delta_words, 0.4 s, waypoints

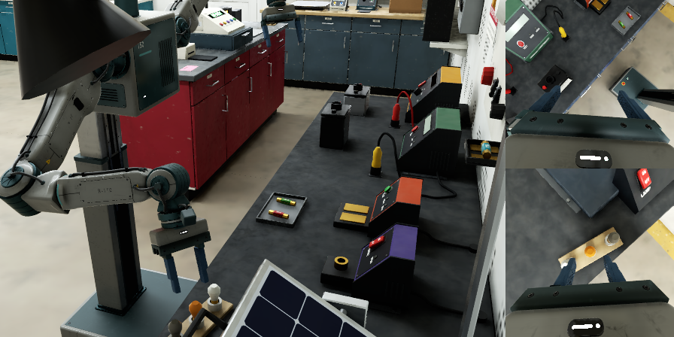R -130 644 840, 19 93 -32, -84 -1 -54, 52. L 113 348 1831, 20 90 -39, -95 8 -31, 110. Camera 1611, 0 42 91, 100 0 0

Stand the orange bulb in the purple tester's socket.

R right 10 down 52 near 20 L right 0
